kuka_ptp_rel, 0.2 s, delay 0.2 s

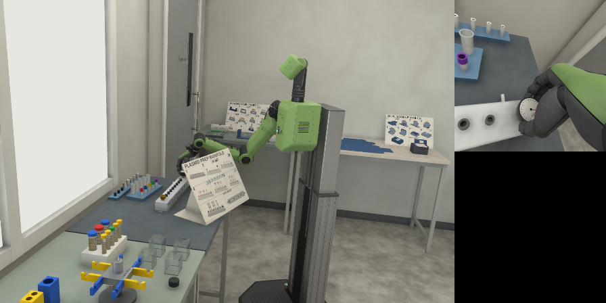R joints 21 22 93 -92 56, 557 -353 83, 4 16 -99, 53 -84 -12, 37, tips 14 21 124, 25 72 126, 7 74 125, -10 43 56. Torso joints 786. Base. Camera 856 1863 803, -23 -94 -25, -97 23 6

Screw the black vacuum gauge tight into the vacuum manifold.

PTP_REL {A1 0.02, A2 0.00, A3 -0.05, A4 0.03, A5 -0.01}
GRIP(47.4)
SET_thumb({thumb_x -0.2, thumb_y -3.9, thumb_z 0.1})
SET_index({index_x 0.0, index_y 4.0, index_z 0.1})
SET_middle({middle_x 0.0, middle_y 4.0, middle_z 0.1})
